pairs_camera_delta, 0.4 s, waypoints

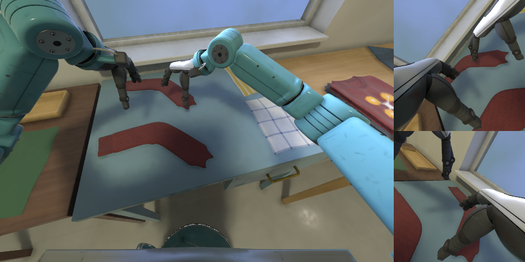R -77 -133 482, -33 64 69, -67 -67 30, 96, tips 15 -12 123, 21 106 124, 4 106 125. L -190 -117 403, 0 58 81, 0 81 -58, 96, tips 15 12 123, 21 -106 124, 4 -106 125. Base. Head 0 54. Camera 1209, 0 -58 -81

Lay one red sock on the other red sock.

R: position x=+33 y=-27 z=+14 rotation rx=+7.2 ry=+14.0 rz=-12.8 thumb thumb_x=+0 thumb_y=+0 thumb_z=+0 index index_x=+0 index_y=+0 index_z=+0 middle middle_x=+0 middle_y=+0 middle_z=+0 | L: position x=+0 y=+0 z=-1 | base forward=+0 left=+0 turn_left=+0.0 | head pan=+0.1 tilt=-0.1
